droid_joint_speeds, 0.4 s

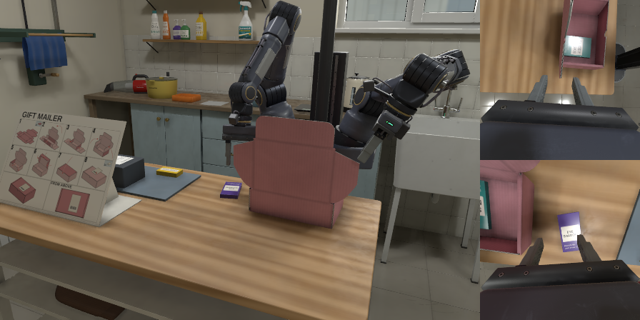R joints -49 47 -57 111 37 34 -38, 464 -164 110, 17 3 -98, 19 -98 0, 62. L joints 31 54 56 56 -35 88 -79, 593 225 228, -4 -46 -89, -100 5 3, 45. Torso joints 580. Base. Camera 1515 272 498, -88 -36 -32, -39 92 1

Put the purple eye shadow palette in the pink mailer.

[0.54, 0.05, 0.41, 0.09, 0.16, -0.41, -0.50, 0.26, 0.00, 0.00, 0.00, 0.00, 0.00, 0.00, 0.00, 0.59, 0.001, 0.000, 0.000, 0.000]
